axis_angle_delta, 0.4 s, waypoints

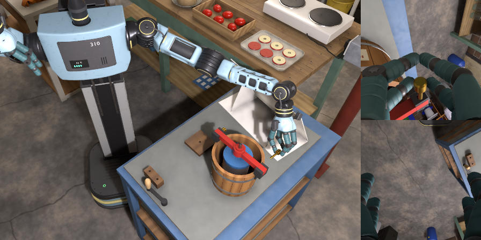R 372 -174 593, 0 0 -100, 0 100 0, 112, tips 19 -66 131, 19 66 131, -19 66 131, -19 -66 131. L 576 650 232, 54 -4 -84, 79 35 50, 0, tips 19 5 131, 19 -9 130, -19 -15 131, -19 14 131. Base. Camera 1142 152 1199, -62 13 -77, 20 98 0

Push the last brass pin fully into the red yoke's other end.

right position: 0.0 0.0 0.0; rotation: 0.73 -0.68 0.02 0.1
left position: 1.1 -1.5 -2.0; rotation: -0.40 -0.32 0.86 4.2; thumb: 0.0 -0.2 -0.2; index: 0.0 0.3 -0.1; middle: 0.0 0.6 -0.2; ring: 0.0 -0.5 -0.2
base: 0.0 0.0 0.0
